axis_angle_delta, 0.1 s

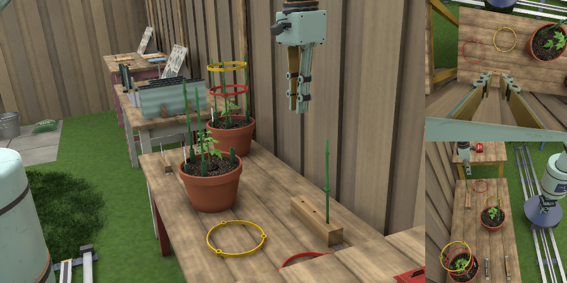R 38 -848 419, 1 2 -100, 100 -1 1, 24. Base. Camera -845 -318 699, 90 -28 -35, -32 -94 -8

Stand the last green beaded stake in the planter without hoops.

position: -3.6 -3.1 -3.2; rotation: -0.81 0.47 -0.35 1.2; gripper: 2.4
base: 0.0 0.0 0.0
